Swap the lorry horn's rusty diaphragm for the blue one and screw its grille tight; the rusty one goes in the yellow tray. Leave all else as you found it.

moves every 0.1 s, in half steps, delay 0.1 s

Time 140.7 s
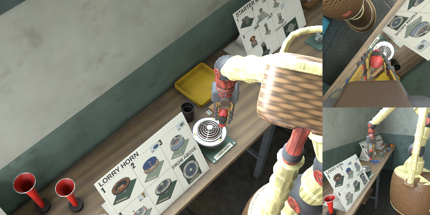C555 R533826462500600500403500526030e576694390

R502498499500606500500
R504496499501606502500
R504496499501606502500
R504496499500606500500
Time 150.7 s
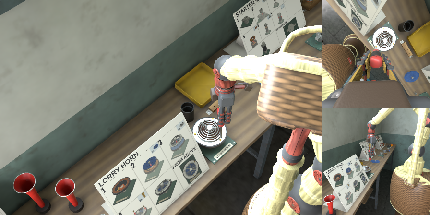C555 R532826463500600500507500600030e576694390

R504498499499606502500
R504496499500606500500
R504496499500606500500
R501496498500606500500
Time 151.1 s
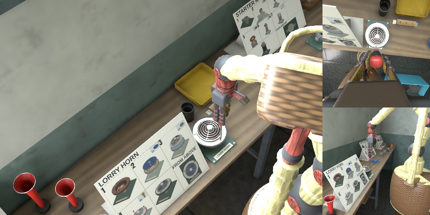C555 R533826463501600500569499572030e576694390

R501496498501598502500
R502496499501562502500
hold
hold
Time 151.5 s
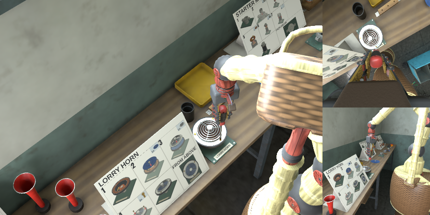C555 R533826463500600500597500523030e576694390

R504496499500500500500
R504498499
R502502499
R502506499
hold
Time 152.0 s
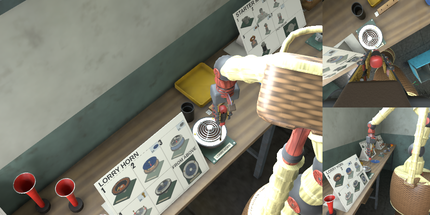C555 R533827463500600500597500523030e575694391

hold
R503498497
hold
R503498497500494500500
